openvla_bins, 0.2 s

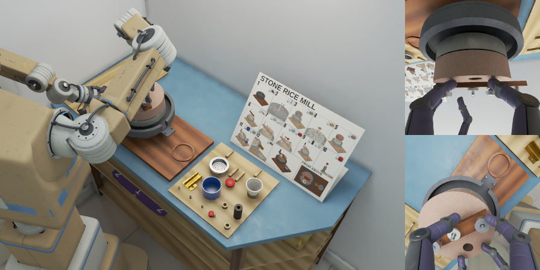R -186 -149 1425, 4 63 78, -9 78 -62, 40, tips 0 -28 146, 0 28 147. L -299 -129 1454, 70 5 72, -52 -65 55, 51, tips 0 34 146, 0 -34 147. Base. Camera 1229, 0 -64 -77

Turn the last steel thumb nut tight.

128 127 126 128 128 128 81 128 128 128 128 128 128 128 128 128 128 128 128 99 128 128 128 128 128 128 128 128 128
